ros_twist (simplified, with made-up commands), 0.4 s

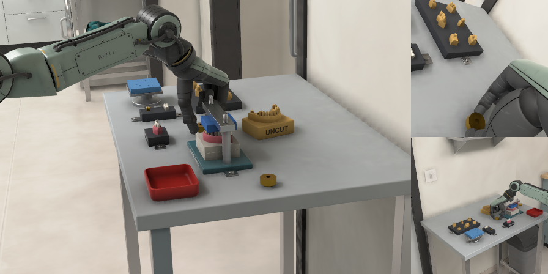R 767 166 24, -1 0 -100, 91 40 -1, 12, tips 20 34 148, 21 75 150, 8 54 76, -13 51 67. Camera 297 -1141 495, 32 88 -34, 93 -36 -4

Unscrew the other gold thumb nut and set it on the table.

twist: {linear: {x: -0.001, y: 0.000, z: -0.006}, angular: {x: 0.00, y: 0.00, z: 0.00}}
gripper: {position: 0.014}
thumb: {thumb_x: -0.003, thumb_y: -0.026, thumb_z: 0.005}
index: {index_x: -0.005, index_y: 0.030, index_z: 0.008}
middle: {middle_x: 0.000, middle_y: 0.000, middle_z: 0.000}
ring: {ring_x: 0.000, ring_y: 0.000, ring_z: 0.000}
